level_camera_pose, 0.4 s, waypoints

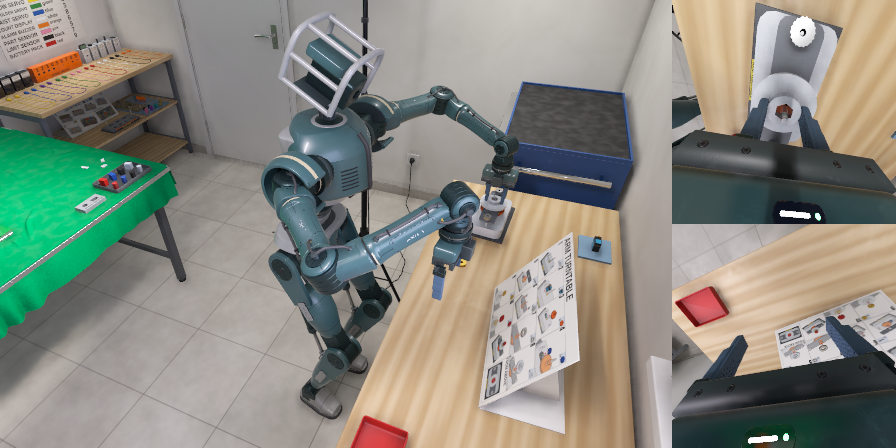R 225 725 729, 0 100 0, 51 0 86, 110. L 532 934 1323, 0 100 1, 88 1 -48, 43. Base. Camera 1037, -2 61 79, 100 3 0
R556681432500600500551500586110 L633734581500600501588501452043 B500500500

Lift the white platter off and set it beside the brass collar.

L633725580500600501588501452033
